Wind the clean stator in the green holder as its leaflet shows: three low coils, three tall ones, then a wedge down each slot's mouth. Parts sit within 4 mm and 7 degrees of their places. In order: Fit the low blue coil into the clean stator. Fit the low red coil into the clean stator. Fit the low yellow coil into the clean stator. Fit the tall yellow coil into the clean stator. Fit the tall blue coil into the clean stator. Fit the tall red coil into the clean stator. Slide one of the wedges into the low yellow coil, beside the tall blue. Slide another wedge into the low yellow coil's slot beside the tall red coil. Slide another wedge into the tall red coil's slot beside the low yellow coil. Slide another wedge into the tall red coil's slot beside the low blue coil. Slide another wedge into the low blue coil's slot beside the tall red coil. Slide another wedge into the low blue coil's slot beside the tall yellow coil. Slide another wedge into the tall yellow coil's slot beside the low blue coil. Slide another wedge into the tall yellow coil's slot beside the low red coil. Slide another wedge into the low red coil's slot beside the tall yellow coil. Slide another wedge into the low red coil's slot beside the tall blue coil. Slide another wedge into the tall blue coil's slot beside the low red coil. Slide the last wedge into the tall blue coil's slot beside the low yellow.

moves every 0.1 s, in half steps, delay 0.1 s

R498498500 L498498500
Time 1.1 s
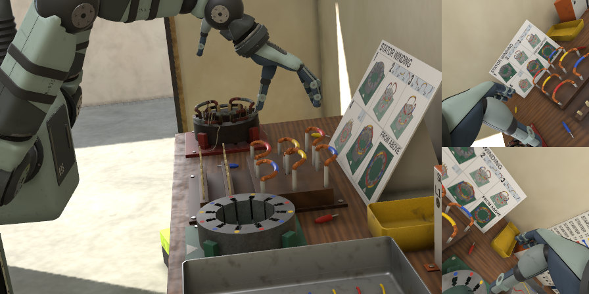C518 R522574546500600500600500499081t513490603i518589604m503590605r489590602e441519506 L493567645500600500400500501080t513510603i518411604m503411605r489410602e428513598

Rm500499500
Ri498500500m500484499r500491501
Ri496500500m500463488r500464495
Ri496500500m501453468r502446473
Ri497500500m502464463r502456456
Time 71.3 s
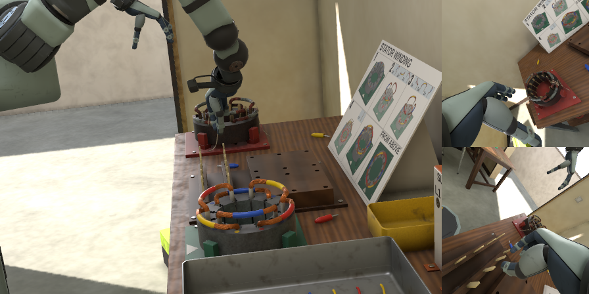C518 R489602613498600501476499597011t513522604i513554605m505537562r492534555e471498562 L447567698500600500407500463080t513510603i518411604m503411605r489410602e393467655

R505538559500522498500t500506499i500496499r499500500
R502540529500512498500t502518495i503484494m500500498r500500498
R499536508t500501500i500502500m500500501r500500499
R498522500m500500501
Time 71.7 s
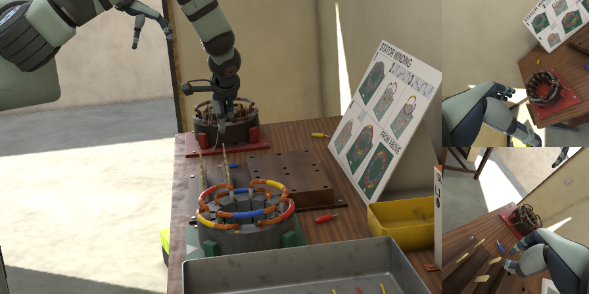C518 R491609628499600501494499600000t513529603i514547603m505537562r491534555e473504571 L447567698500600500407500463080t513510603i518411604m503411605r489410602e392467655

R496510498r500500501
Ri499504501
hold
R498500500
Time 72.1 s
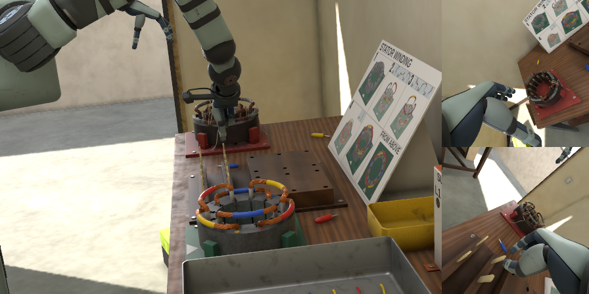C518 R491612628499600501494498600007t513525604i513553605m505537563r492534555e474506571 L447567698500600500407500463080t513510603i518411604m503411605r489410602e392467655

hold
hold
hold
R498510504498500500500
R499522508
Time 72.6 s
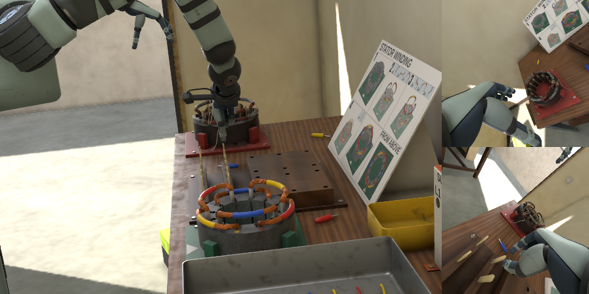C518 R491613628499600501494499600008t513525604i513554605m506537563r492534555e474506572 L447567698500600500407500463080t513510603i518411604m503411605r489410602e392467655

R499524506
R498522502
R498514500500500500500
R498506498
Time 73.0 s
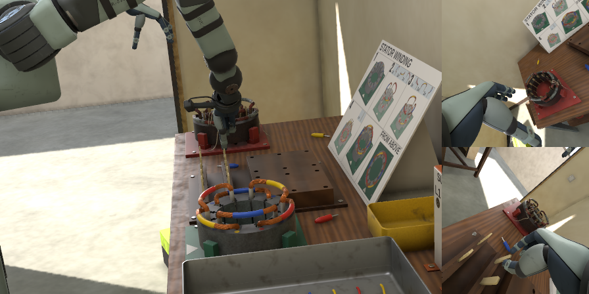C518 R491618629499600500494500600008t513525604i513554605m506537563r492534555e476511574 L447567698500600500407500463080t513510603i518411604m503411605r489410602e392467655

hold
R498500500
hold
hold
Rt500501500i500499500
